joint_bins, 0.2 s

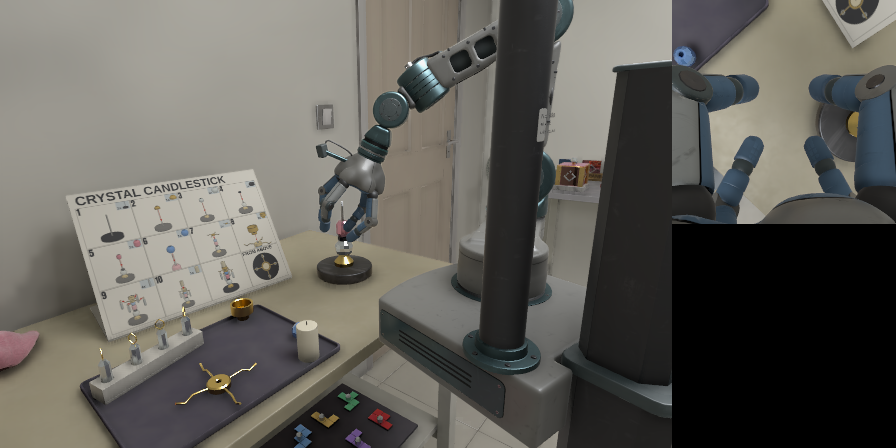R joints 62 -103 -10 136 -6 28 117, 385 112 179, 27 36 -89, 35 -90 -26, 64, tips 0 -42 157, 42 0 157, 0 41 157, -42 0 157. Torso joints 577. Base. Camera -323 558 421, 82 -51 -28, -54 -84 -4

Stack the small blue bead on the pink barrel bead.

121 109 146 116 129 127 129 103 128 128 128 128 128 128 128 128 128 128 128 128 128 128 128 128
